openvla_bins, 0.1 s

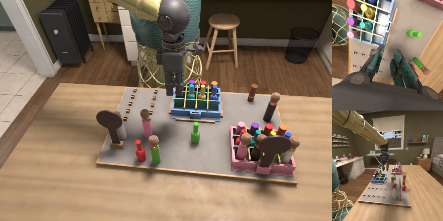R 29 -75 753, 5 69 72, -13 72 -68, 27. Camera 679, -5 -69 -72

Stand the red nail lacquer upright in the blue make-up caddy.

115 140 115 128 128 128 60
